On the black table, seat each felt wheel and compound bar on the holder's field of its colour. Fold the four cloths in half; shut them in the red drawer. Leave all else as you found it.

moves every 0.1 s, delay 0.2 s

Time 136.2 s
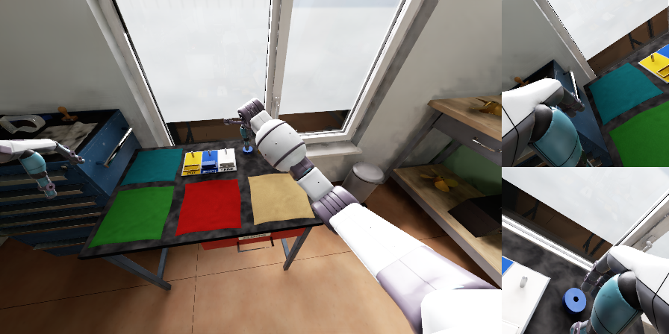C545 R496627429500600499498501600054t521521653i530595655m506595654e566610319 L350594341499600500518501402119t521513652i530370654m506370654e340583210 E490545

R541503518501504500500
R537509516500503500500
R526517511500502500500
R512522505
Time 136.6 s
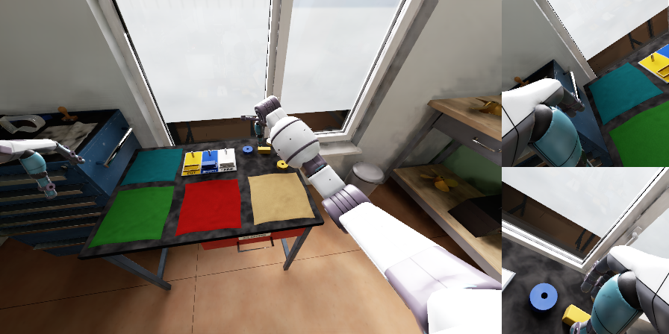C545 R512628436500600500503500600054t521521653i530595655m506595654e573609319 L350594341500600500518500402119t521513652i530370654m506370654e340583210 E490545

R503520501
R500513500e503502497
hold
R500502500
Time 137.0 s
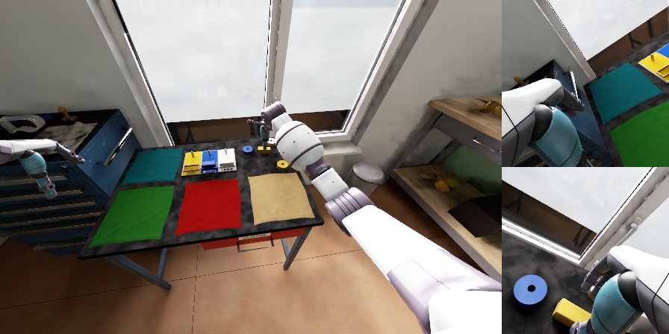C545 R517635439500600499504501600054t521521653i530595655m506595654e576610318 L350594341499600500518500402119t521513652i530370654m506370654e340583210 E490545

hold
hold
R500502500t500502500i500498500m500498500
R500505500t500503500m500499500
R500510500t500507499i500495499m500498499
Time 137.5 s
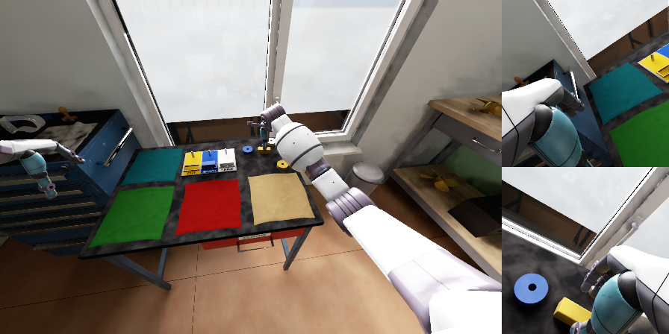C545 R517637439500600500504500600054t521521653i530595655m506595654e576610318 L350594341499600500518500402119t521513652i530370654m506370654e340583210 E490545

R500514500t500501500i500499500m501500500
R500516499t500504500i500497500m500498500
R500515499t500498501i500501501m500499501
R500512500t500499500
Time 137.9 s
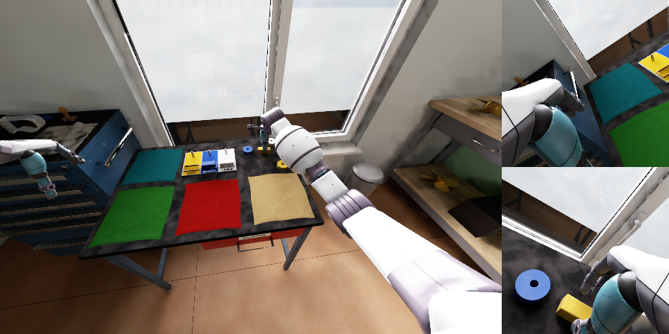C545 R517641439500600500504500600047t522525653i530592654m506593654e576611317 L350594341499600500518500402119t521513652i530370654m506370654e340583210 E490545

R500508500i500501500
hold
hold
R500500500t500502500i500497500m500498500
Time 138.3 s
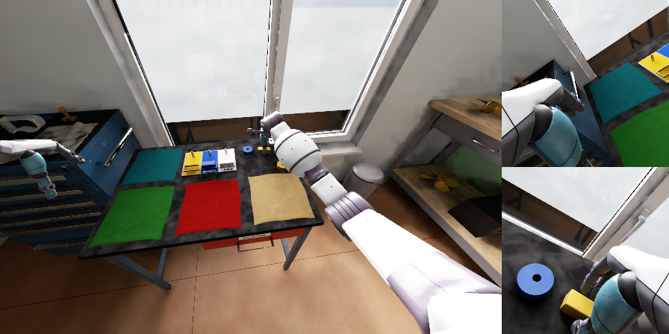C545 R517646438500600500504500600048t521524653i530592655m506592655e576613315 L350594341499600500518500402119t521513652i530370654m506370654e340583210 E490545

Rt500505500i500495500m500494500
Ri500495500
Rt500504500i500495500m500494500
Rt500504500i500495500m500494500
Ri500495500m500494500
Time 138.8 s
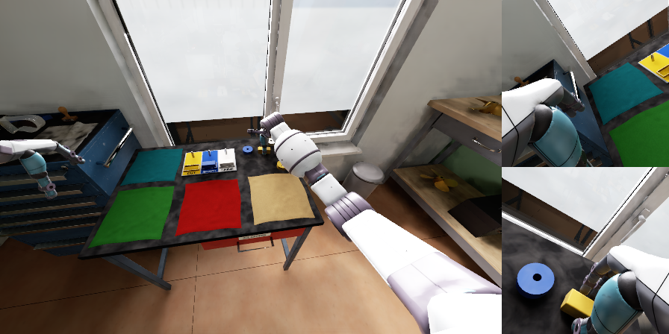C545 R517646438500600500504500600040t522528653i530588655m506587655e576613315 L350594341499600500518500402119t521513652i530370654m506370654e340583210 E490545

Rt500504500i500495500m500494500
Rt500504500i500495500m500494500
Rt500504500i500495500m500499500
Rt500499500i500497500m500500499
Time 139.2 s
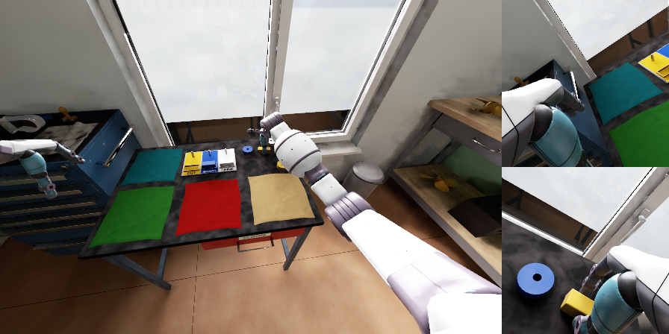C545 R517646438500600500504500600030t522531653i530582655m506581655e576613315 L350594341499600500518500402119t521513652i530370654m506370654e340583210 E490545

Rt500506499i500496499m500497499
Rt501512497i500493498m500494498
Rt501518496i500490497m500492498
hold
Rt501517496i499489497m500492498
hold
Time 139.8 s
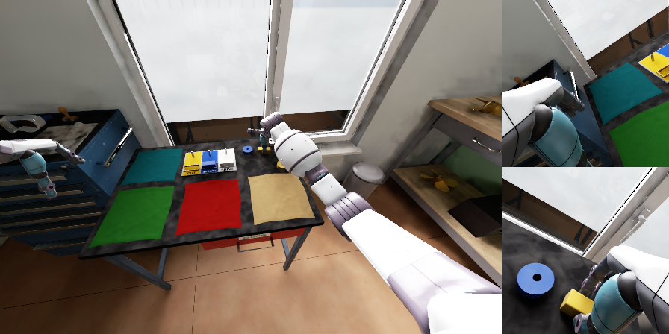C545 R517646438500600500504500600025t522533653i530578655m506579655e576613315 L350594341499600500518500402119t521513652i530370654m506370654e340583210 E490545

hold
R500496500
R500491500
R500483500
R500475500
